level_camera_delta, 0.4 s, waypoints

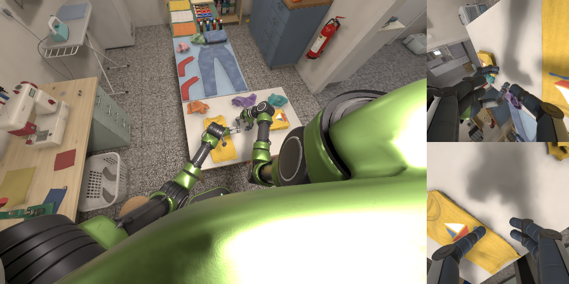R 201 842 494, -6 100 0, 87 5 -48, 40, tips 0 -29 145, 12 28 146, -12 28 146. L 129 783 425, 73 56 38, -66 72 20, 41, tips 0 30 145, 12 -28 147, -12 -28 147. Base. Head -20 66. Camera 1788, 0 91 41, 100 0 0

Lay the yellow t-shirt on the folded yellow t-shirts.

R474510492493524496499t500500500i500500500m500501500 L467531502516548537499t500500500i500500500m500499501 B500500500 E500500
